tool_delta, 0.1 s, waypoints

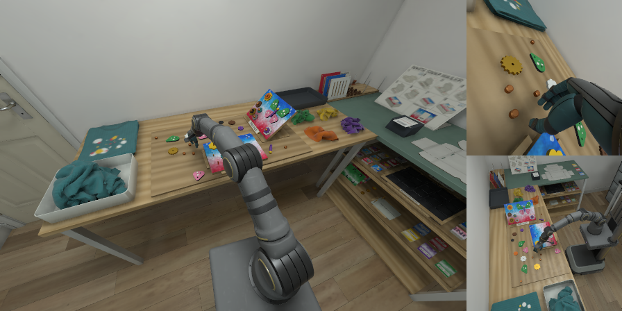R -204 552 615, 0 100 0, -60 0 80, 26, tips 13 19 105, 18 58 105, 3 59 105. Base. Camera 622, 0 72 69, 100 0 0

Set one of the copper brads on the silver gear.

R560524518500500498489t500505499i500496499m500497500
